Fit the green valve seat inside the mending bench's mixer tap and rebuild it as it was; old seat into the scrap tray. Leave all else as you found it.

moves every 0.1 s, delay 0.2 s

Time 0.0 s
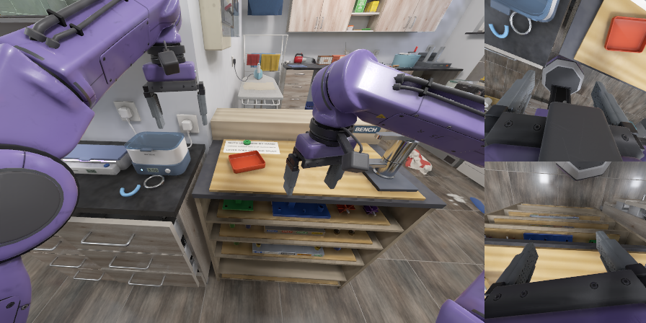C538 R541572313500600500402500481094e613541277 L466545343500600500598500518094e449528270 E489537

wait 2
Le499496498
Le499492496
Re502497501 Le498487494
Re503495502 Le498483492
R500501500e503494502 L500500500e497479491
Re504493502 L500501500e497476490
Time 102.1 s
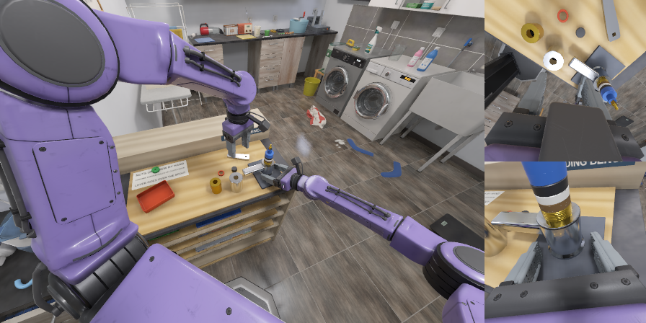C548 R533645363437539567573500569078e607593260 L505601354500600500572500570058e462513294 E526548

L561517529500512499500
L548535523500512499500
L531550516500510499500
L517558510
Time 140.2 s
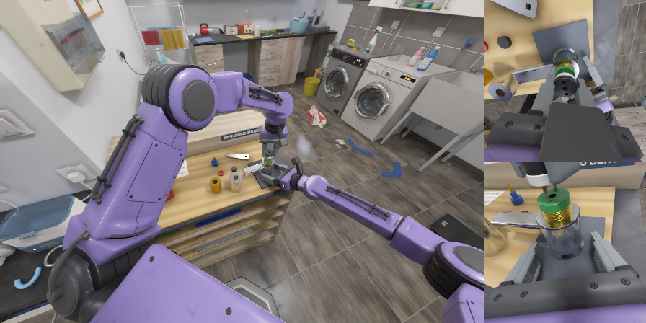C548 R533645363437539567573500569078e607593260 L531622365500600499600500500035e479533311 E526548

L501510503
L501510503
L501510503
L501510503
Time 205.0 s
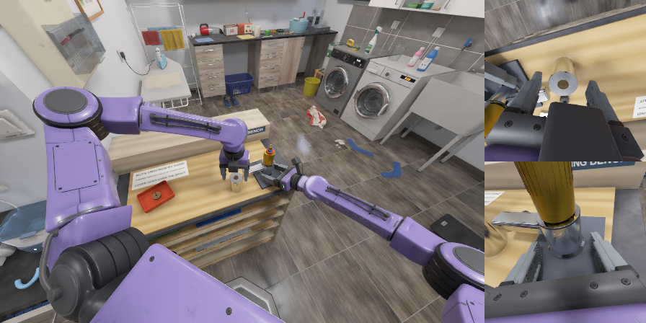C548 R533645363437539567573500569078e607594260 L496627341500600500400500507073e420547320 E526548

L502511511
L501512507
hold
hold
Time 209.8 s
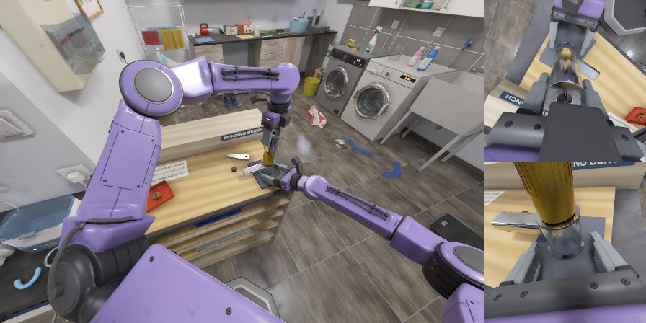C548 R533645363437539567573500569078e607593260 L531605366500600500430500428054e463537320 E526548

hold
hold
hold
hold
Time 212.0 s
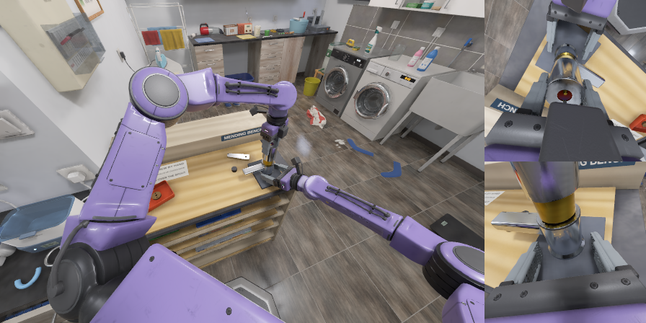C548 R533645363437539567573500569078e607593260 L531614365499600501430500428054e464539321 E526548

L501510503e499505504
L501510503
L500510503
L500510503
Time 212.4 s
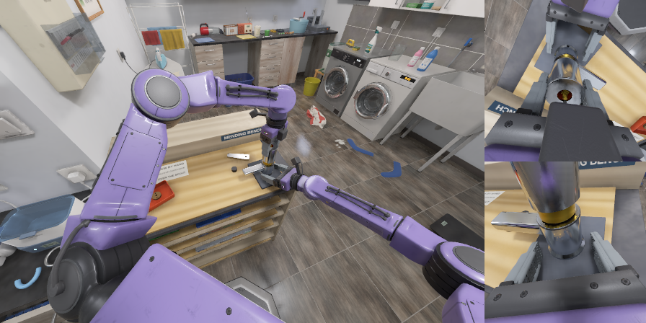C548 R533645363437539567573500569078e607594260 L531617365499600501430500428054e463541322 E526548

L500510503
L501510503
L501510503
L501510503
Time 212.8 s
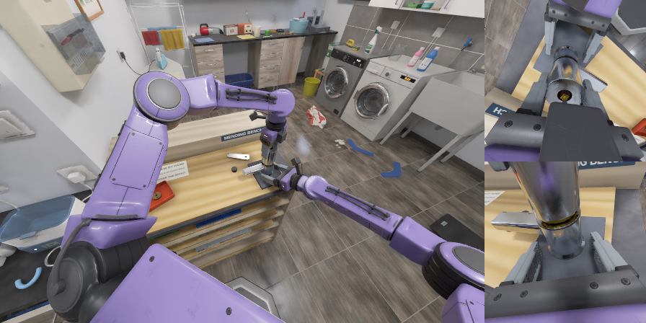C548 R533645363437539567573500569078e607594260 L531619365499600501430500428054e463542323 E526548

L501510503
L501510504
L501511504
L501513504
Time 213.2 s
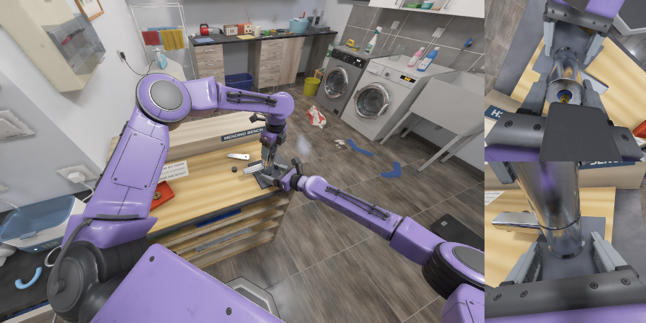C548 R533645363437539567573500569078e607594260 L531621366499600501430500428054e464543324 E526548

R502518501 L501516504
L501518504
L501520504
L501519504
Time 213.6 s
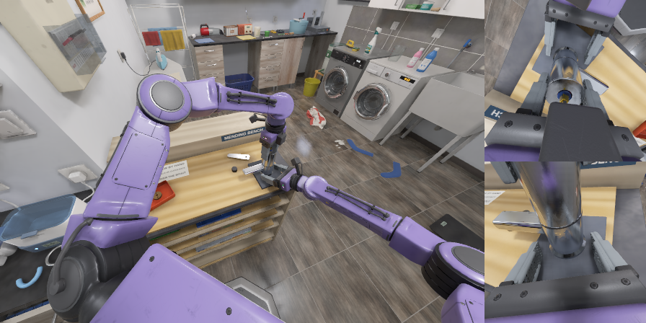C548 R533645363437539567573500569078e607594261 L531621366499600501430500428054e464543324 E526548

L501516504
R502519504 L501514504
L501511504
L501509504
R501519502 L501506504
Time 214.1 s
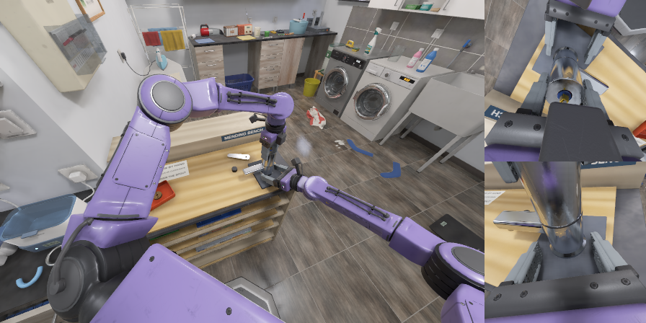C548 R533645363437539567573500569078e607594260 L531621366499600501430500428054e464543324 E526548

L501505504
hold
R501518501
hold
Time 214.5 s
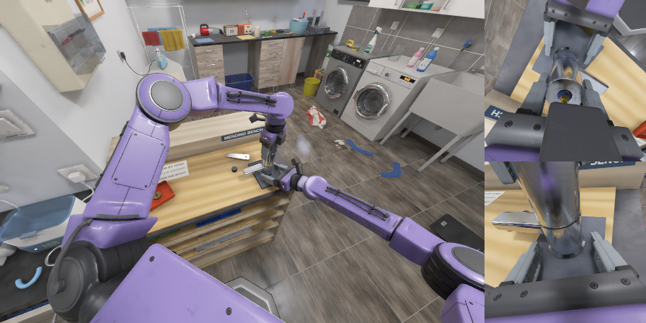C548 R533645363437539567573500569078e607594260 L531621366499600501430500428054e464542323 E526548

hold
L501503504
hold
hold
hold
R501518500
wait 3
L501502504500500500515
hold
hold
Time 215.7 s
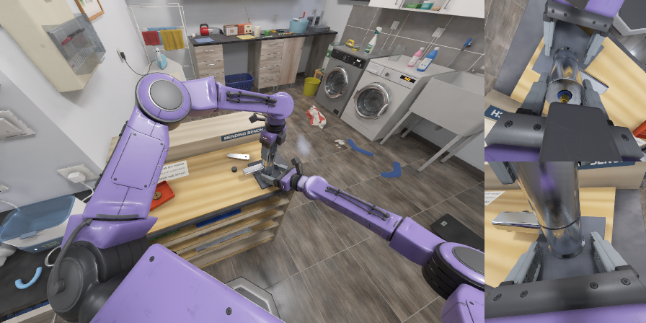C548 R533645363437539567573500569078e607594260 L531621365499600501430500428054e464542323 E526548

L501503503
hold
L501499503
L501494503
L501481504
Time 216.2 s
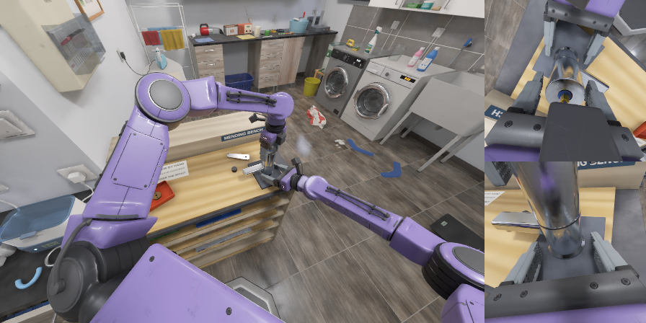C548 R533645363437539567573500569078e607594260 L531621365499600501430500428069e464542323 E526548

L501465504
L498456507499497501500
L493457510499492500500
L481471519499487500500
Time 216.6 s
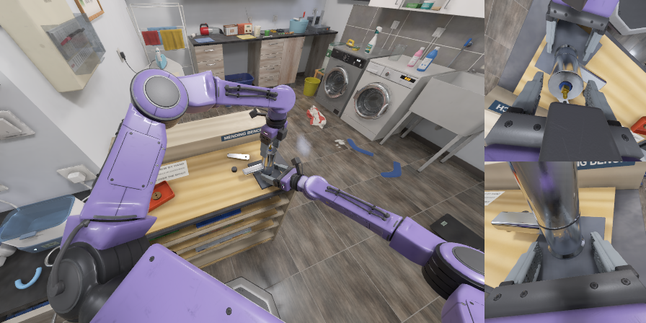C548 R533645363437539567573500569078e607594260 L531610366499600501431500428069e463539321 E526548

L467488531499483500500
L457509540499481500500
L452525544499481500500e479514512
L454540542499480500500e480520514
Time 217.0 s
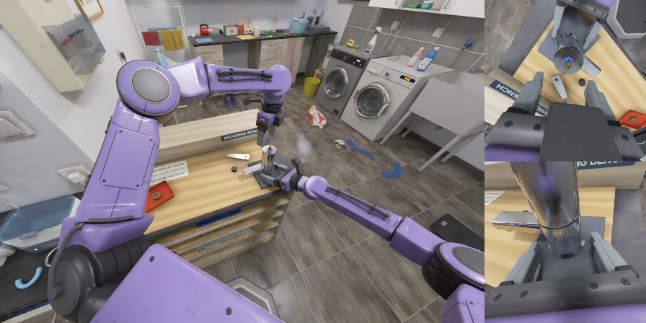C548 R533645363437539567573500569078e607594260 L523605373499600501443500418069e459537321 E526548

L458550538500480500500
R501517500 L464558533500480500500
L470565528500480500500
L477568522500481500500
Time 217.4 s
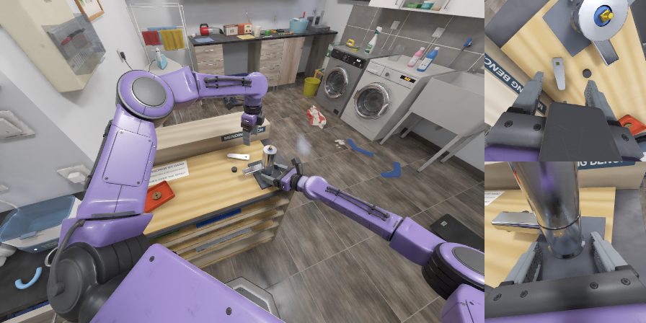C548 R533645363437539567573500569078e607594259 L509618384500600500462500408069e454543325 E526548

L484568516500482500500
L491559511500485500500
L495545507500489500500
L499529504
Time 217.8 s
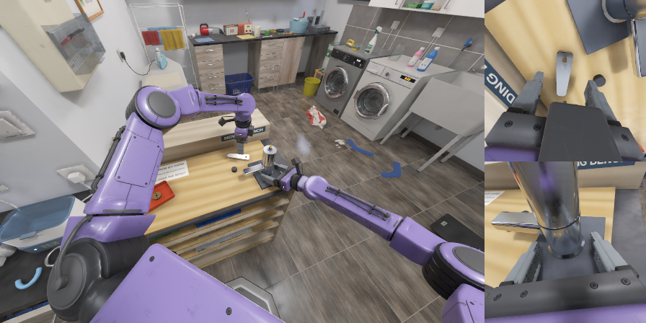C548 R533645363437539567573500569078e607594259 L503638389500600499481499402069e455552329 E526548

L500517503
hold
hold
hold
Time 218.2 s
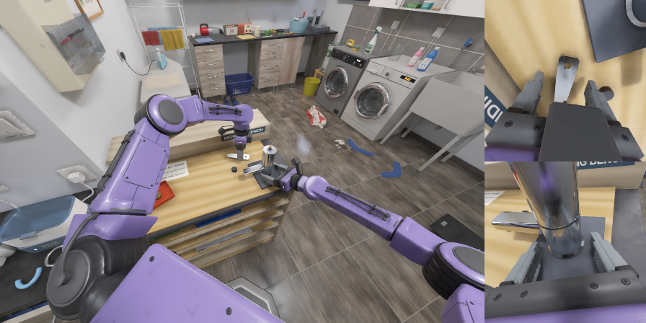C548 R533645363437539567573500569078e607594259 L502645389500600500486500401069e456555330 E526548

hold
hold
hold
L500502502
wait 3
L501504502500500500482
L501509502
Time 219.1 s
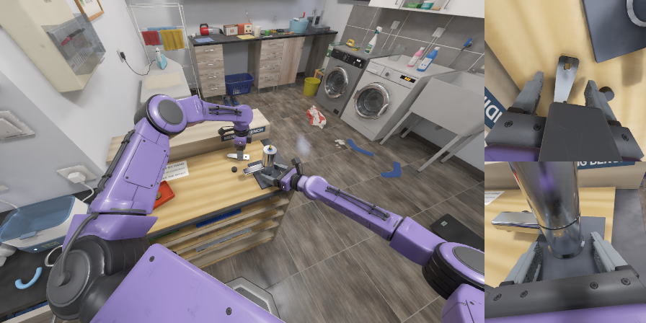C548 R533645363437539567573500569078e607594260 L502645389500600500486500401069e456555330 E526548

L501515502
L501519502
L501520503
L501515503
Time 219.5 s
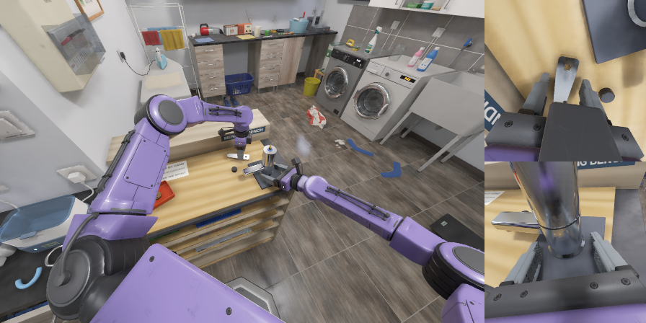C548 R533645363437539567573500569078e607594260 L502647389500600500486500401051e456556330 E526548

L501510503
hold
hold
hold
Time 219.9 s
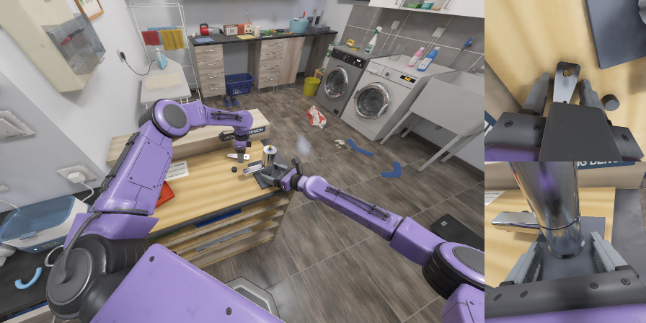C548 R533645363437539567573500569078e607594260 L502651389500600500486500401051e457558330 E526548

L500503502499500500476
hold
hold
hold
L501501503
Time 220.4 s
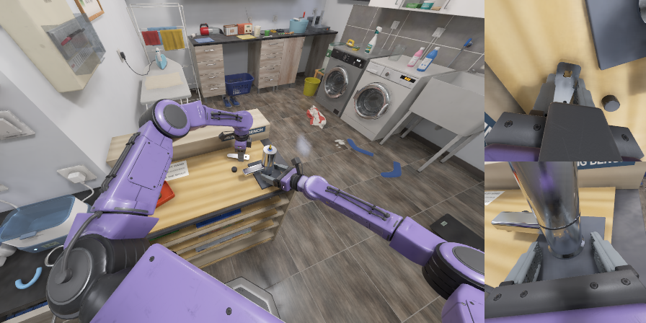C548 R533645363437539567573500569078e607594260 L502651389500600500486500401032e457558330 E526548

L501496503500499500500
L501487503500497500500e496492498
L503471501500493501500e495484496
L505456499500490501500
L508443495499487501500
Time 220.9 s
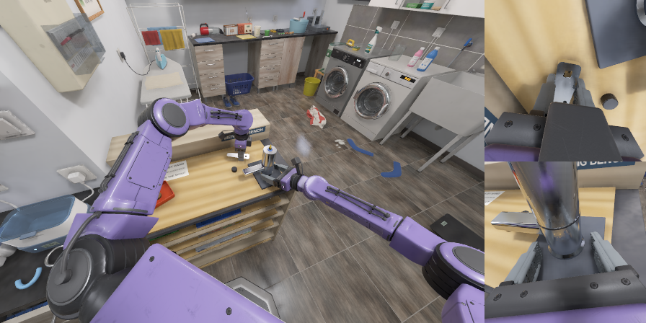C548 R533645363437539567573500569078e607594259 L502646389500600500490500401032e456556330 E526548

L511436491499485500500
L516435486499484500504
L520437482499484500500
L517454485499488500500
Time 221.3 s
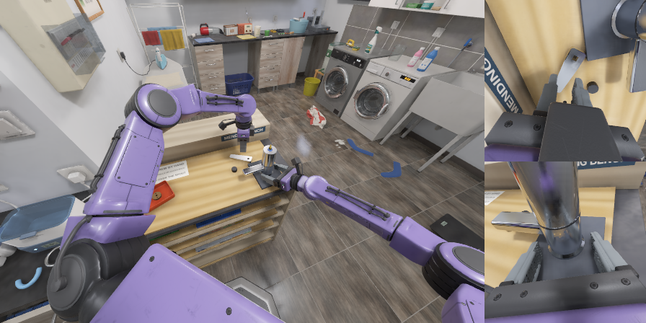C548 R533645363437539567573500569078e607594260 L505628386500600500504500400027e455545326 E526548

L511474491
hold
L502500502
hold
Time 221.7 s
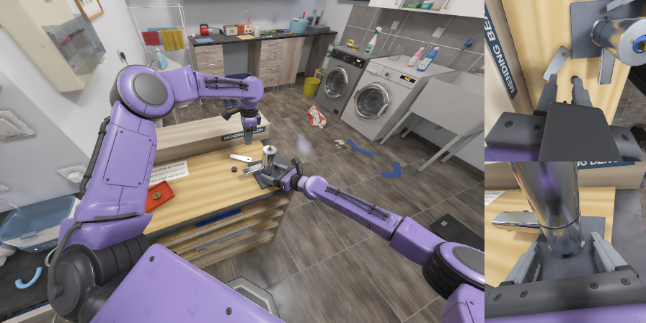C548 R533645363437539567573500569078e607594260 L509616382500600500514500401027e456538322 E526548

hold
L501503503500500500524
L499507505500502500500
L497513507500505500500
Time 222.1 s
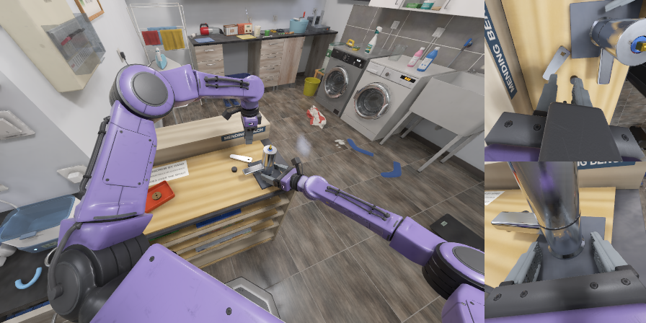C548 R533645363437539567573500569078e607594260 L509616381500600500514500401032e456538322 E526548

L494525510499510500500
L492537512499515500500
L492547513499519500500
L494553511500522500500
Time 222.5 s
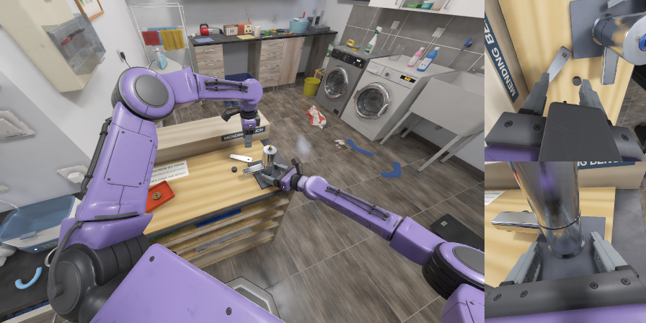C548 R533645363437539567573500569078e607594260 L508621383500600500506500400051e456541324 E526548

L496554508500522500500
L498552506500521500500
L499543504500517500500
L500532504500512500500
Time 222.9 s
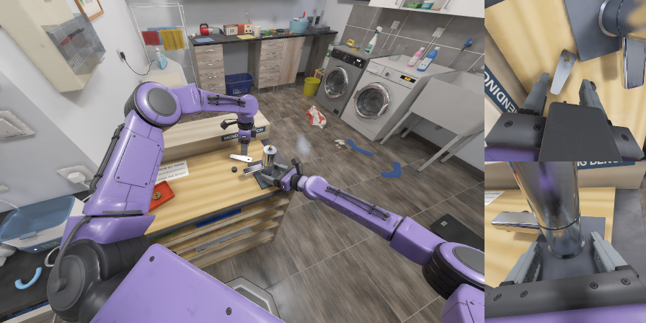C548 R533645363437539567573500569078e607594259 L506637385500600499483499402051e456550328 E526548

L500520503500507500500
hold
hold
hold
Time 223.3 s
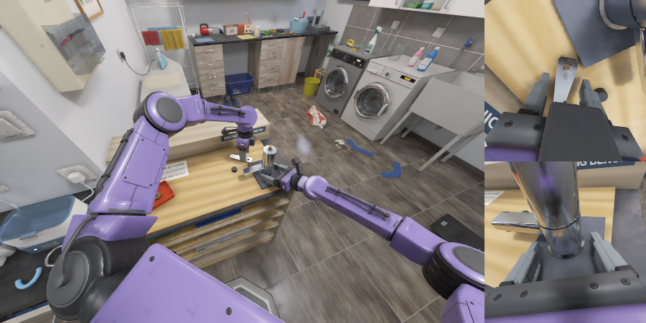C548 R533645363437539567573500569078e607594259 L506645385500600500472500404051e456554329 E526548

hold
L500508503
L500514503
L500519503500501500500
L500520503
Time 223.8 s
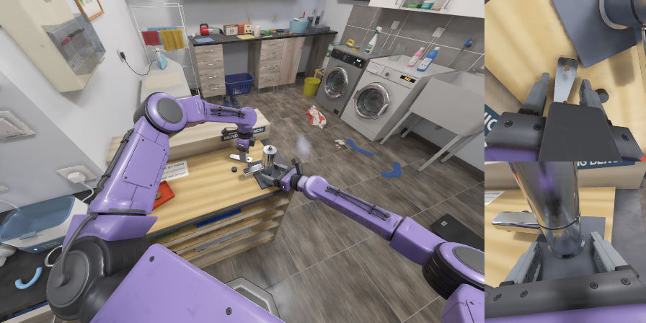C548 R533645363437539567573500569078e607594260 L506646385500600500472500404051e456555330 E526548

L501516503
hold
hold
hold
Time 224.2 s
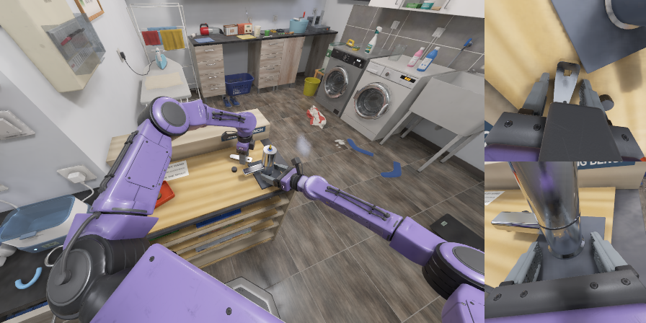C548 R533645363437539567573500569078e607594259 L505651385500600500471500404051e457557330 E526548

hold
L500502503500500500474
hold
hold
hold
